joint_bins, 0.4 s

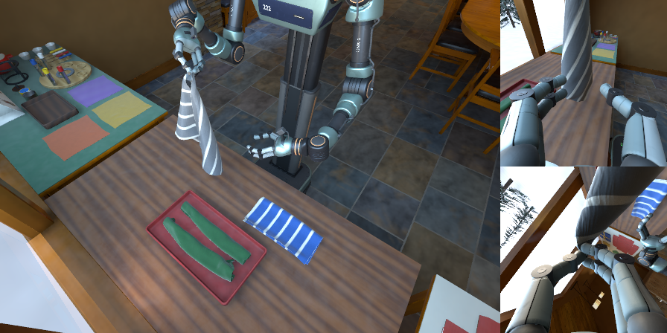R joints 11 -1 129 43 -86 -162, 531 -74 1302, 60 69 -40, -73 28 -62, 0, tips 0 -5 143, 12 4 145, -12 5 145. L joints -3 17 87 94 -72 -2, 464 128 1051, 29 -92 -25, -95 -30 0, 49, tips 0 34 146, 12 -33 147, -12 -33 147. Torso joints 931. Base. Camera 981 510 1724, -49 -38 -78, -61 79 0

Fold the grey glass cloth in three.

131 130 130 129 124 191 0 128 128 128 128 128 128 128 128 128 128 128 128 128 128 128 100 128 128 128 128 128 128 128 128 128 128 128 128 128
